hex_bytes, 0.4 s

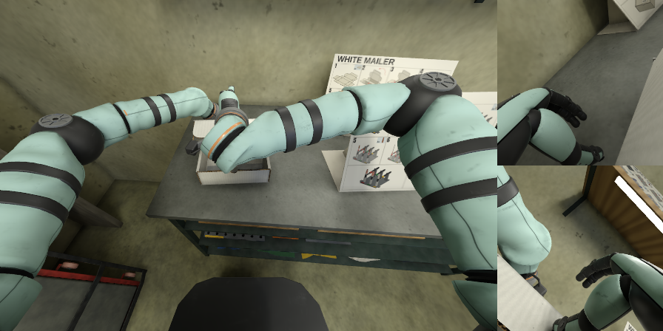R -49 252 380, -2 74 67, -3 -67 74, 56, tips 13 5 105, 18 75 105, 3 74 105. L -63 429 510, 23 96 -13, -47 -1 -88, 39, tips 13 -13 105, 18 -65 106, 3 -65 105. Base. Head 0 43. Camera 489, 0 78 63, 100 0 0

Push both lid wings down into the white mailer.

8016778018008008004538007F17F4800800800800800800800800800800800800830800800800800800800800800800800800800800800
